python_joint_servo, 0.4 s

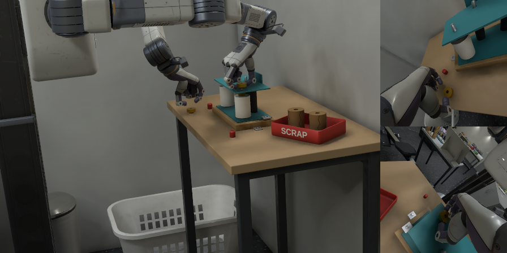R joints 88 2 -106 49 -65 110 26, 545 -50 114, 0 2 -100, -93 -37 0, 19, tips 17 23 106, 17 70 108, 6 44 73, -10 41 63, -21 39 58. L joints 87 39 -124 127 34 -86 131, 438 177 26, 0 0 -100, -89 -47 0, 22, tips 16 -21 106, 17 -72 108, 6 -44 74, -10 -40 66, -21 -39 60. Torso joints 697. Base. Camera -4 -1795 540, 21 94 -28, 97 -24 -8
right.servo_j([1.534, 0.028, -1.844, 0.862, -1.129, 1.917, 0.453])
right.gripper.move(0.019)
right.move_thumb(0.017, 0.023, 0.106)
right.move_index(0.017, 0.070, 0.108)
right.move_middle(0.006, 0.044, 0.073)
right.move_ring(-0.010, 0.041, 0.063)
right.move_little(-0.021, 0.039, 0.058)
left.servo_j([1.514, 0.675, -2.167, 2.212, 0.589, -1.507, 2.286])
left.gripper.move(0.022)
left.move_thumb(0.016, -0.021, 0.106)
left.move_index(0.017, -0.072, 0.108)
left.move_middle(0.006, -0.044, 0.074)
left.move_ring(-0.010, -0.040, 0.066)
left.move_little(-0.021, -0.039, 0.060)
torso.move(0.697)
base.move(0.000, 0.000, 0.000)

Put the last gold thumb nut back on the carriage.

right.servo_j([1.646, 0.023, -1.980, 1.218, -1.476, 1.852, -0.200])
right.move_thumb(0.017, 0.022, 0.107)
right.move_middle(0.006, 0.044, 0.074)
right.move_ring(-0.010, 0.041, 0.065)
right.move_little(-0.021, 0.039, 0.059)
left.servo_j([1.513, 0.674, -2.167, 2.211, 0.587, -1.506, 2.287])
left.move_middle(0.006, -0.044, 0.075)
